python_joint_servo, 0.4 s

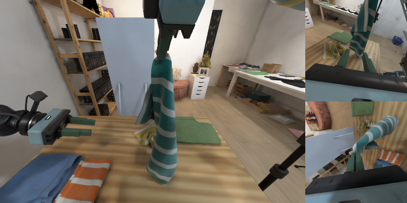R joints 154 15 -70 89 -91 104 157, 483 -22 803, 61 10 -79, -78 -11 -62, 2. L joints 99 77 -63 116 -36 46 -58, 474 214 575, 22 -92 -31, -97 -23 0, 40. Torso joints 386. Base. Head 0 29. Camera 213 0 816, 88 0 -48, 0 -100 0
right.servo_j([2.690, 0.260, -1.219, 1.550, -1.589, 1.819, 2.740])
right.gripper.move(0.002)
left.servo_j([1.721, 1.337, -1.103, 2.021, -0.637, 0.810, -1.012])
left.gripper.move(0.040)
torso.move(0.386)
base.move(0.000, 0.000, 0.000)
head.move(-0.001, 0.499)

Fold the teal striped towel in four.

right.servo_j([2.690, 0.260, -1.219, 1.550, -1.589, 1.820, 2.742])
right.gripper.move(0.000)
